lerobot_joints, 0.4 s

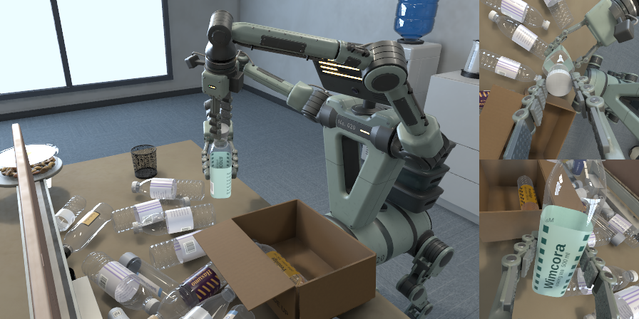R joints 128 54 -125 116 -44 22 -32, 562 -40 923, 37 78 -50, 91 -42 0, 57. L joints 137 7 -132 49 -15 98 159, 585 12 1075, -15 -31 -94, -78 -55 30, 39. Torso joints 224. Camera 979 773 1388, -46 -78 -43, -86 50 0
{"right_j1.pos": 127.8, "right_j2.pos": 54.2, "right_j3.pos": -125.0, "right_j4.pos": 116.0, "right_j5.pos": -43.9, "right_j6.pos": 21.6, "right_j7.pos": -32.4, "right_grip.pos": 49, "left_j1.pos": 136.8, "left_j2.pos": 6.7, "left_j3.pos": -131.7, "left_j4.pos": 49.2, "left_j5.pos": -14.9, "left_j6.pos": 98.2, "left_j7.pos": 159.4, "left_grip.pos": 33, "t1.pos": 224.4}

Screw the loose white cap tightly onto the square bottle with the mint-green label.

{"right_j1.pos": 127.7, "right_j2.pos": 54.2, "right_j3.pos": -124.9, "right_j4.pos": 116.0, "right_j5.pos": -43.9, "right_j6.pos": 21.6, "right_j7.pos": -32.4, "right_grip.pos": 44, "left_j1.pos": 136.8, "left_j2.pos": 7.0, "left_j3.pos": -131.7, "left_j4.pos": 50.8, "left_j5.pos": -15.0, "left_j6.pos": 96.7, "left_j7.pos": 159.6, "left_grip.pos": 23, "t1.pos": 224.4}
